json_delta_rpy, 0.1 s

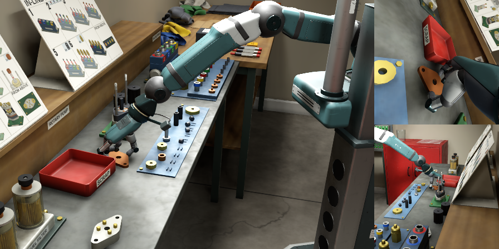R 61 750 803, 21 6 -98, -27 96 0, 33, tips 16 13 110, 16 79 110, 6 44 74. Base. Camera -1138 832 1472, 88 -21 -42, -22 -98 3

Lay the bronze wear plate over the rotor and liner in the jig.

{"arm": {"position": {"x": 0.2, "y": 0.2, "z": 0.3}, "grip": 0.30, "thumb": {"thumb_x": -0.6, "thumb_y": 0.0, "thumb_z": 2.5}, "index": {"index_x": -0.5, "index_y": -0.6, "index_z": 1.9}, "middle": {"middle_x": -0.5, "middle_y": -0.1, "middle_z": -1.0}}}
